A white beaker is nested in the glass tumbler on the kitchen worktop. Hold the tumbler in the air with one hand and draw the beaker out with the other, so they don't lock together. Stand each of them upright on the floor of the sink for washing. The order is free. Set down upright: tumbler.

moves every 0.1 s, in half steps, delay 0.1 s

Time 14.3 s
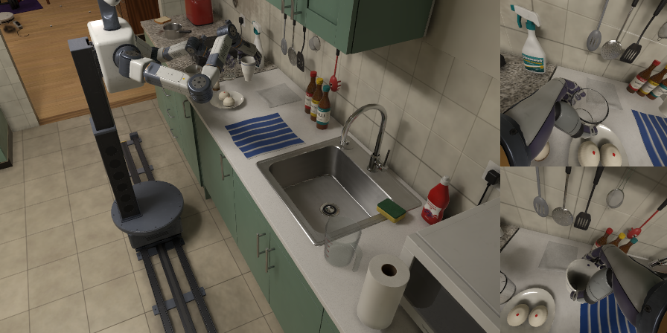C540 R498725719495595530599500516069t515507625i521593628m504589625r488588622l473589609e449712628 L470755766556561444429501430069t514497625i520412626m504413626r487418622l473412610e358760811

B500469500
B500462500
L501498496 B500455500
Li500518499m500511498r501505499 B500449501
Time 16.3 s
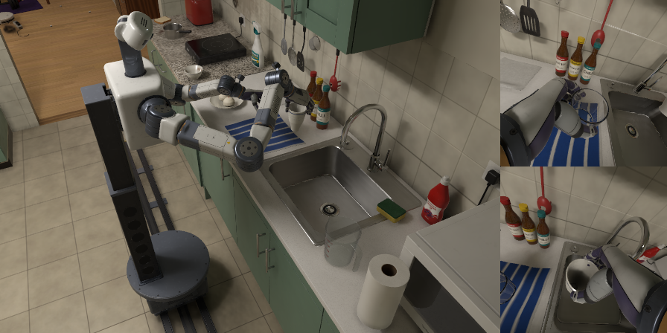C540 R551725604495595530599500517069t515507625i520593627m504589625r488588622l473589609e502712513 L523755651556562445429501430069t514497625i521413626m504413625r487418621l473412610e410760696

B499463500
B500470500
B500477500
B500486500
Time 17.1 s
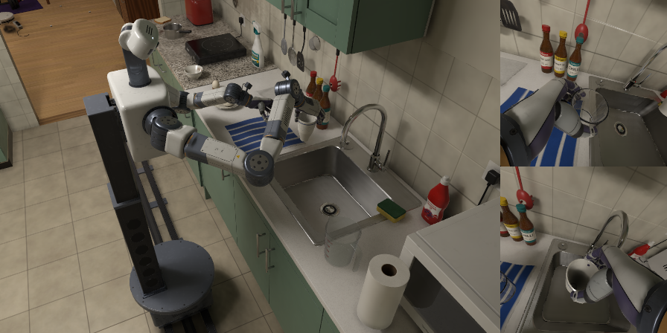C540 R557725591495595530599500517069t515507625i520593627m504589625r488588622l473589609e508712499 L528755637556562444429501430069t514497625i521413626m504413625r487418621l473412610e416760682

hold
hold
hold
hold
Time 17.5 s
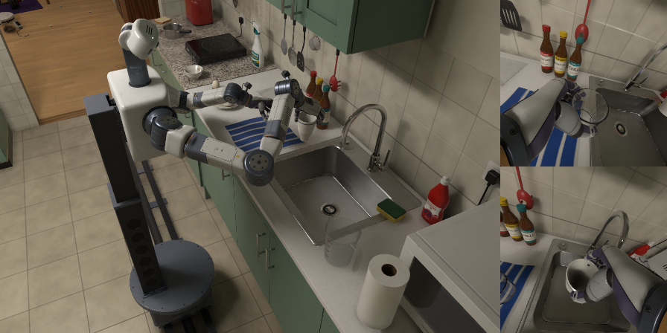C540 R557725590495595530599500517069t515507625i520593627m504589625r488588622l473589609e508712499 L529755637556562444429501430069t514497625i521413626m504413625r487418621l473412610e416760682

hold
R503514503500502500500
R509534506499506498500
R516560510499510498500t499525497i500492501
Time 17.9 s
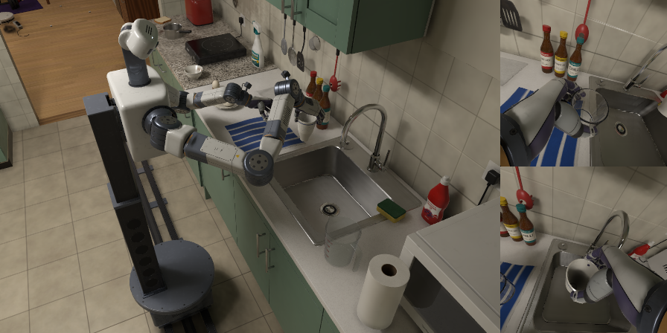C540 R557726591495595530599500516069t515507625i520593627m504589625r488588622l473589609e508712499 L528755637556562444429501430069t514497625i521413626m504413625r487418621l473412610e416760682

R519576515499512496500
R522590518499516496500
R526600521497518495500
R528606521497518495500
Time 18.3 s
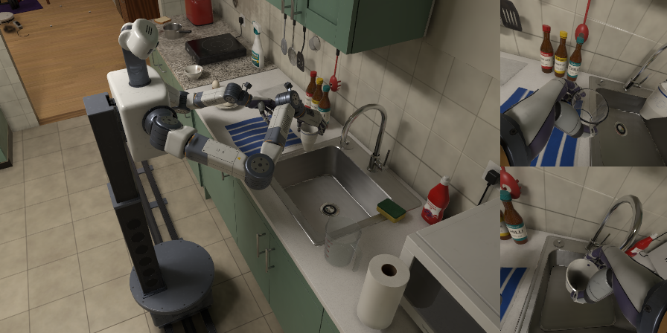C540 R562742594500596529600498507069t514507625i521593627m504589626r488588622l473589609e508717501 L528755637556562444429501430069t514497625i521413626m504413625r487418621l473412610e416760682

R530606522497516495500
R532606520499514494500
R534604521499514494500
R534604521499512496500
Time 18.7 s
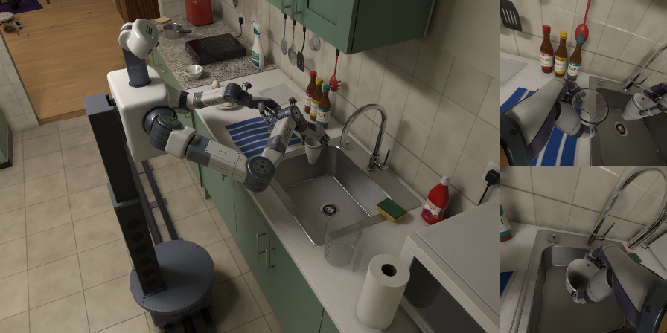C540 R568763598506596528600495496069t514507625i521593627m504589626r488588622l473589609e507726508 L528755637556562444429501430069t514497625i521413626m504413625r487418621l473412610e416760682

R538602522499510498500
R542600521
R544600521
R541600518t501525498
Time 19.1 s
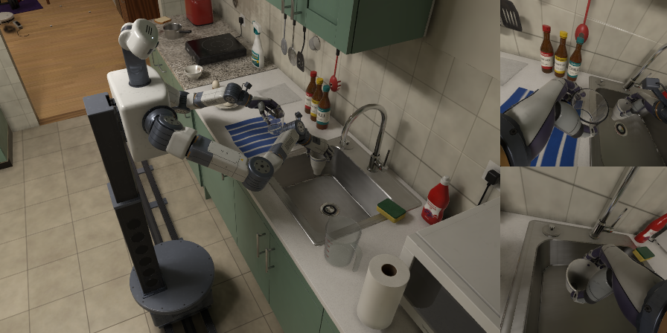C540 R576783602509596527599494491069t514507625i521593627m504589626r488588622l473589609e506733517 L528755637556562444429501430069t514497625i521413626m504413625r487418621l473412610e416760682

R535600515
R526594511
R517582508
R507564504
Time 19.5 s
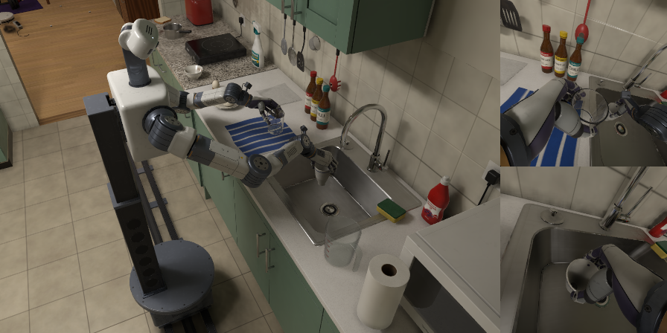C540 R583804605508596527599494491069t514507625i521593627m504589626r488588622l473589609e504741530 L528755637556562444429501430069t514497625i521413626m504413625r487418621l473412610e416760682

R502550500
R500534498
R500524500
R500512500
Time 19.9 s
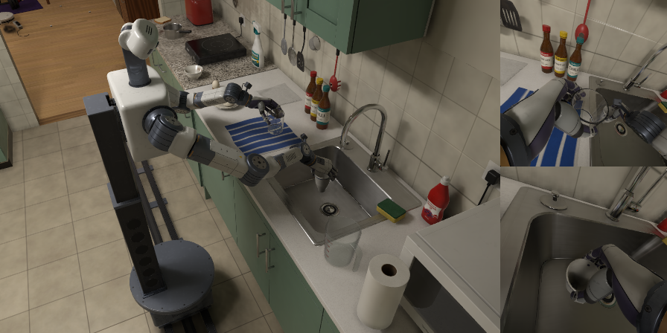C540 R583813605509596527599493491069t514507625i521593627m504589626r488588622l473589609e502743534 L528755637556562444429501430069t514497625i521413626m504413625r487418621l473412610e416760682

R498506500
R498502500500502498500
hold
hold
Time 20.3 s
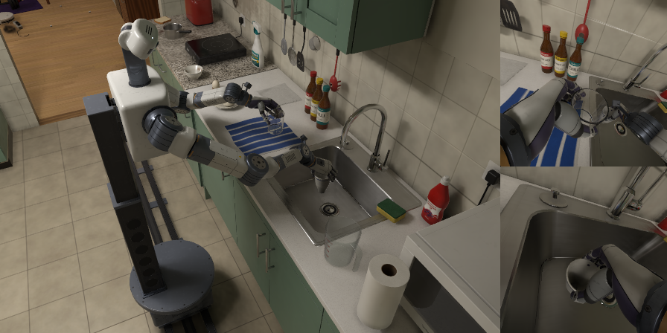C540 R583814605510596527599493490069t514507625i521593627m504589626r488588622l473589609e502744534 L528755637556562444429501430069t514497625i521413626m504413625r487418621l473412610e416760682

hold
R500502500t501519499i499495501m501488499
Rt500506500i500498500m500496500
Rt500499500i500501500m500501500r500501500l500501500
Rt499497500i500502500m500503500r500504500l500503499
Rt500495500i500503500m500505500r500506500l500505498
Rt500487500i500506499m500512500r500511500l500508496
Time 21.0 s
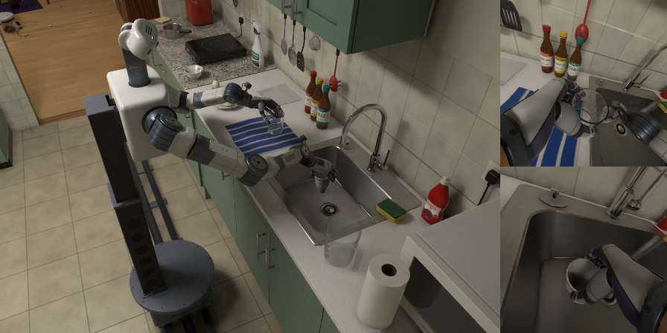C540 R583814605510596527599493490073t515505625i521596627m504591626r488589622l473591609e502744534 L528755637556562444429501430069t514497625i521413626m504413625r487418621l473412610e416760682

Ri500508498m500510500r500510500l500507497
Ri500510497m500506499
R500496500i500505498l499506497
R500482500
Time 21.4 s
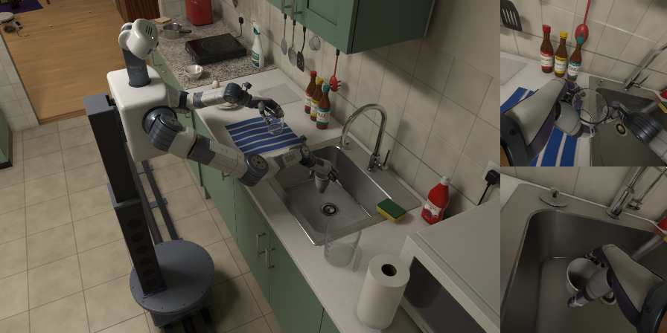C540 R583814605510596527599493490095t515493625i521604625m504602626r488601622l473597606e502744534 L528755637556562444429501430069t514497625i521413626m504413625r487418621l473412610e416760682

R500464500i500497501e504494484
R498440500i500498500
R495422497
R483408492
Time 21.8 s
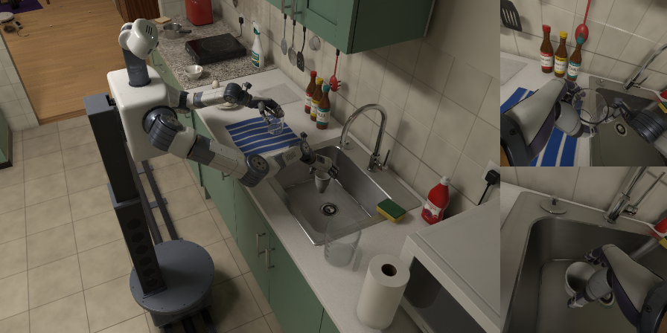C540 R583806605510596527599493490093t515493624i521599626m504602625r488601622l473598606e504741530 L528755637556562444429501430069t514497625i521413626m504413625r487418621l473412610e416760682

R471402485
R454406478
R445408474
R439414471500498502500
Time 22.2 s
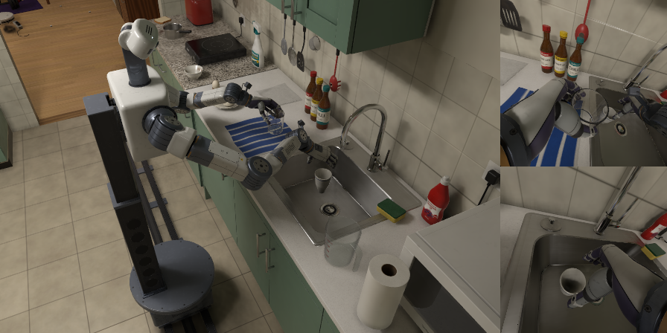C540 R578790603510596527599492490092t515493624i521597627m504602625r488601622l473598606e505737521 L528755637556562444429501430069t514497625i521413626m504413625r487418621l473412610e416760682

R441414465
R444414460
R448414452
R456414446
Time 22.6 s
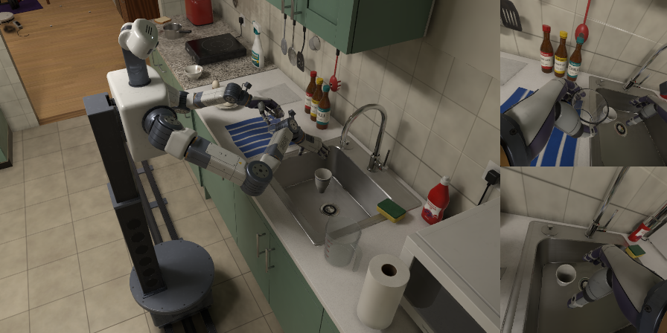C540 R565771595510596527599492490092t515493624i521597627m504602625r488601622l473598606e505730505 L528755637556562444429501430069t514497625i521413626m504413625r487418621l473412610e416760682

R461416441e488468439
R464418438
R469420435
R475424434
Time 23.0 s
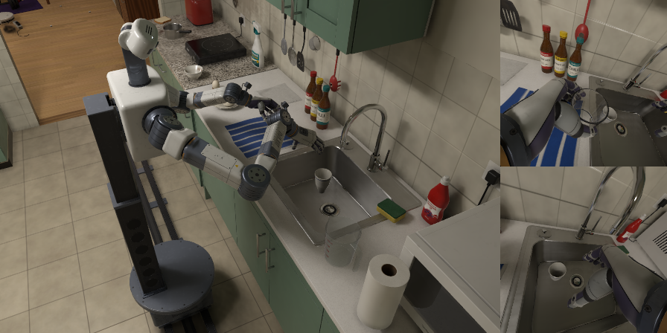C540 R558757586510596527599492490092t515493624i521597627m504602625r488601622l473598606e503725496 L528755637556562444429501430069t514497625i521413626m504413625r487418621l473412610e416760682

R480432439
R483448451
R488462464
R495480480
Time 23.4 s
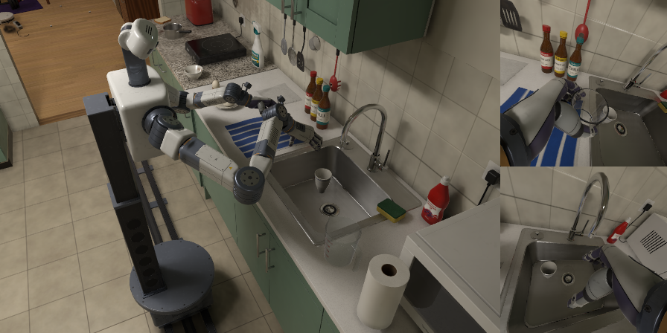C540 R554743573510596527599492491092t515493624i521597627m504602625r488601622l473598606e499717484 L528755637556562444429501430069t514497625i521413626m504413625r487418621l473412610e415760682

hold
hold
hold
B500499497
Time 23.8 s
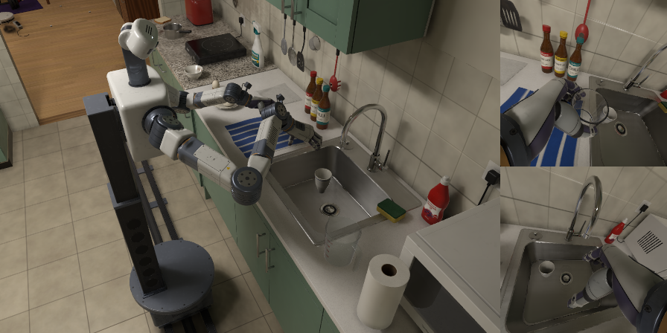C540 R553741571509596527599493491092t515493624i521597627m504602625r488601622l473598606e498716483 L528755637556562444429501430069t514497625i521413626m504413625r487418621l473412610e415760682

B500495488
B500488475
B500482461
B501476449
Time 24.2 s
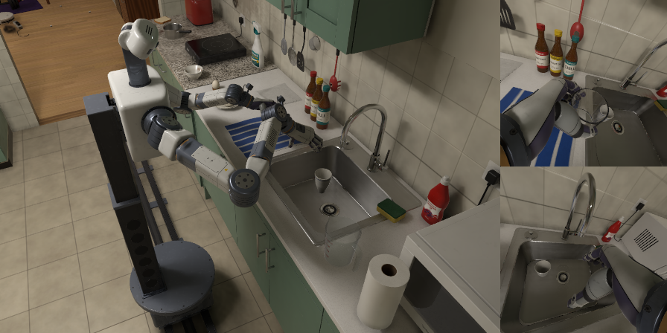C540 R554741565510596526599493487092t515493624i521597627m504602625r488601622l473598606e496716478 L531755632554561442427501432069t514497625i521413626m504413625r487418621l473412610e420760679

B502472438
B503468430
B505465426
B507464423
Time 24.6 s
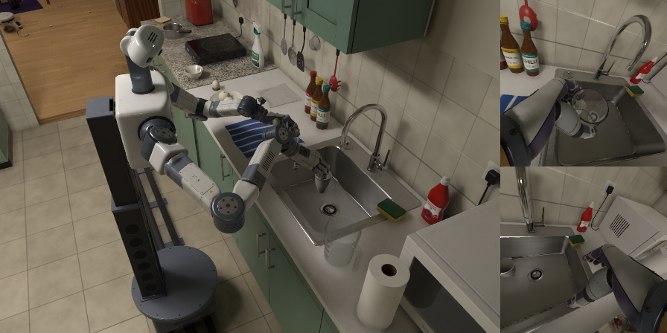C540 R555741526515596524595493470092t515493624i521597627m504602625r488601622l473598606e483716451 L544755595543562434416501446069t514497625i521413626m504413625r487418621l473412610e443760662

B509465423
B511467424
B512469429
B512473436
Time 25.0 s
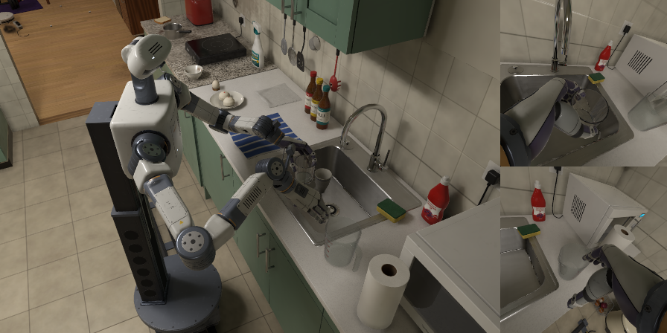C540 R548741471520596520585493447092t515493624i521597627m504602625r488601622l473598606e456716414 L555755541525562425405501469069t514497625i521413626m504413625r487418621l473412610e476760628

B512478446
B510483457
B507488469
B504493482
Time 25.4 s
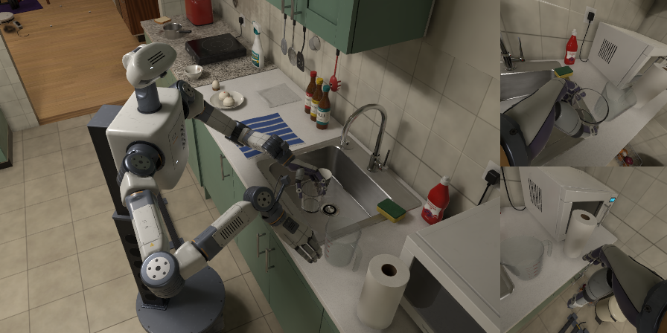C540 R540741443523596517577493436092t515493624i521597627m504602625r488601622l473598606e444716402 L556755512515562423402501482069t514497625i521413626m504413625r487418621l473412610e488760613

hold
hold
hold
hold
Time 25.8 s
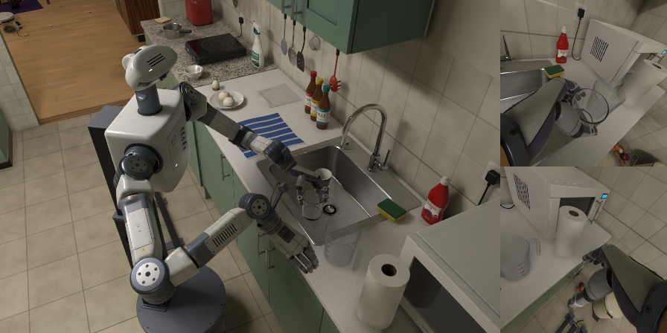C540 R537741438523596516575493434092t515493624i521597627m504602625r488601622l473598606e441716399 L556755506512562422401501485069t514497625i521413626m504413625r487418621l473412610e491760608

hold
R499500498
hold
hold
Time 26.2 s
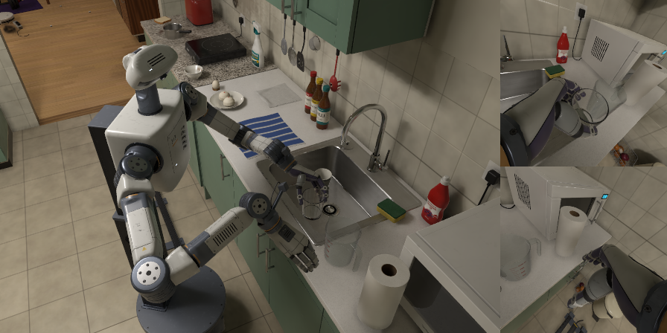C540 R537741438523596516575493434092t515493624i521597627m504602625r488601622l473598606e441716399 L556755506512562422401501485069t514497625i521413626m504413625r487418621l473412610e491760608

hold
hold
hold
L512506511
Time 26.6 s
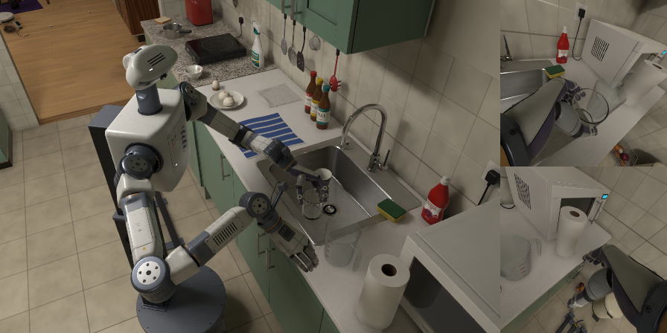C540 R537741438523596516575493434092t515493624i521597627m504602625r488601622l473598606e441716399 L556755506512562422401501485069t514497625i521413626m504413625r487418621l473412610e491760608

L526514527500498500500
L544524546500496500500
L556530559500494500500
L570538568500494500500
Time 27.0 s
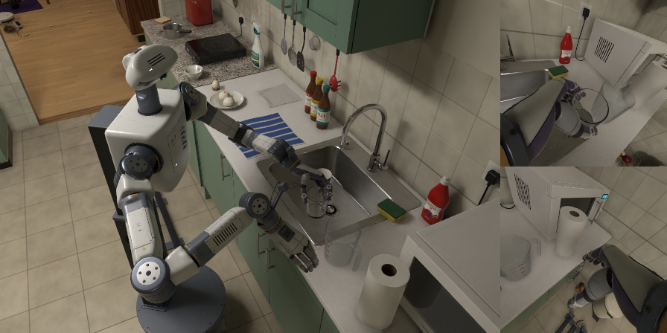C540 R537741438523596516575493434092t515493624i521597627m504602625r488601622l473598606e441716399 L563759513514562422401501483069t514497625i521413626m504413625r487418621l473412610e490759613

L577540574500494500500e501482539
L580542577500492500500e504478536
L578544579500492500500
L576552576500492500500
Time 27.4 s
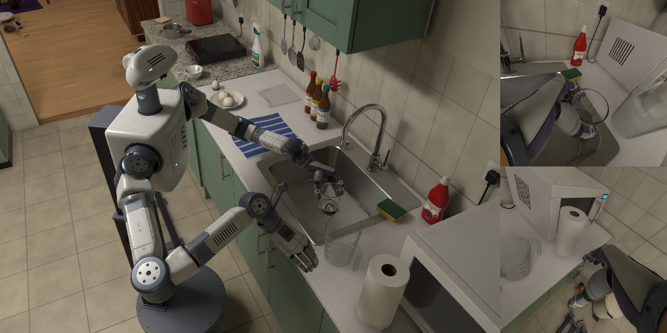C540 R537741438523596516575493434092t515493624i521597627m504602625r488601622l473598606e441716399 L577767526517562423402501479069t514497625i521413626m504413625r487418621l473412610e491756618

R498500500 L575558572500492500500
L571570563500492500500
L562584550500494500500
L545600527500496500500
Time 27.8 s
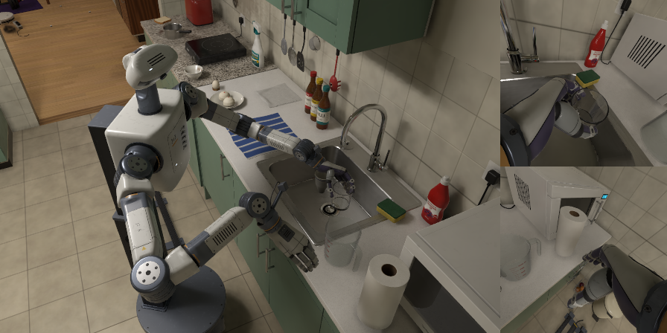C540 R537741438523596516575493434092t515493624i521597627m504602625r488601622l473598606e441716399 L591779539520561424403500475069t514497625i521413626m504413625r487418621l473412610e492754621

L531610510500496500500
L516616494500496500500
L507616489
L501606488
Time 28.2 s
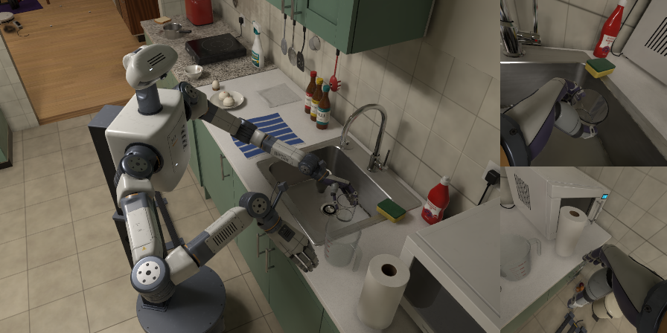C540 R537741438523596516575493434092t515493624i521597627m504602625r488601622l473598606e441716399 L597801541522561424404500473069t514497625i521413626m504413625r487418621l473412610e493756613

L500592492
L501570496
L500556498
L502538500
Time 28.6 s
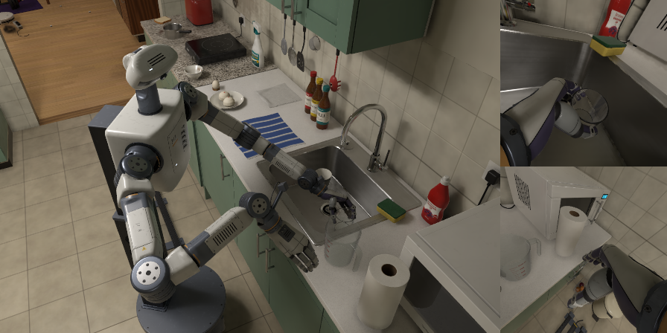C540 R537741438523596516575493434092t515493624i521597627m504602625r488601622l473598606e441716399 L597818539522561424404500472069t514497625i521413626m504413625r487418621l473412610e496756605

L502526500
L501514502
L501508502
hold
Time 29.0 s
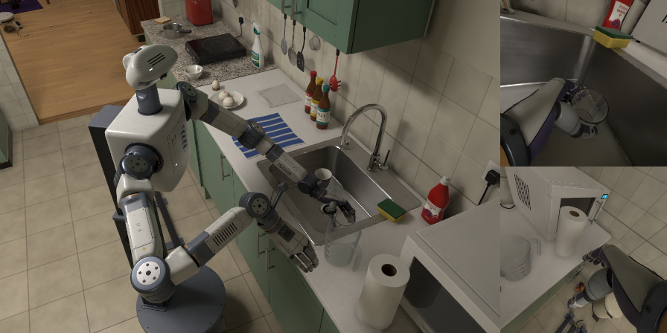C540 R537741438523596516575493434092t515493624i521597627m504602625r488601622l473598606e441716399 L598823539522561424404500472069t514497625i521413626m504413625r487418621l473412610e501752600

hold
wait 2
L498504500t501469497r500504500
L498508500
L500498500
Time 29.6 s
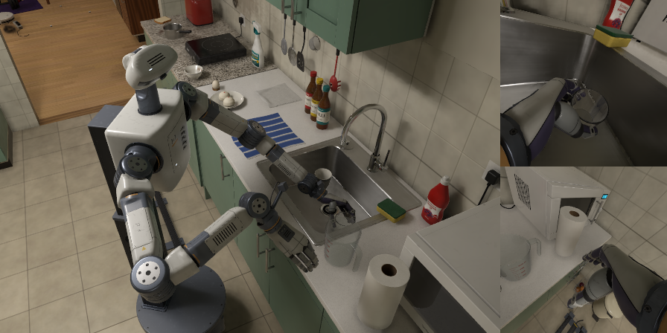C540 R537741438523596516575493434092t515493624i521597627m504602625r488601622l473598606e441716399 L598823539522561424404501472069t515497625i521413626m504413625r487418621l473412610e502751600

hold
hold
L500500500
hold
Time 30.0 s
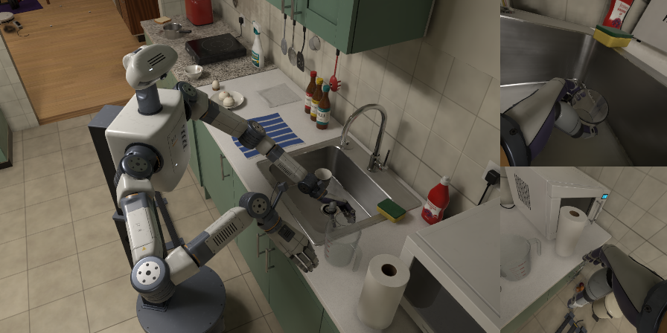C540 R537741438523596516575493434092t515493624i521597627m504602625r488601622l473598606e441716399 L598823539522561424404500472069t515497625i521413626m504413625r487418622l473412610e501751600

R498500500
Lt500472498i500516499m500509499
R500500500 Lt500487500i500507500m500504500r500502500
Lt500501500i500499500m500499500r500499500
Lt500503500i500497500m500497500r500497500l500497499
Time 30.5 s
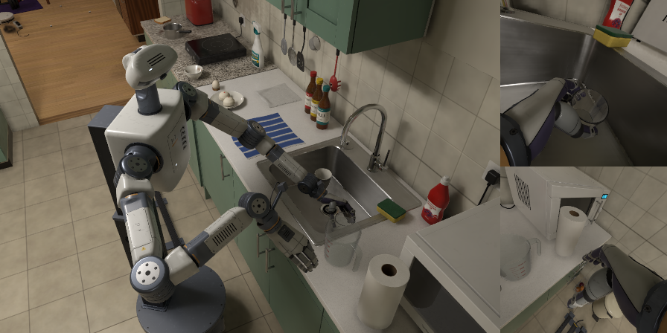C540 R537741438523596516575493434092t515493624i521597627m504602625r488601622l473598606e441716399 L598823539522561424404500472069t514497625i521413626m504413625r487418622l473412610e501751600

Lt500504500i500495500m500495500r500495500l500495498
Lt500510500i500490501m500486500r500484500l500489496
Ll499490496
Lt501504500i500493500m500492500r500488500l499491496
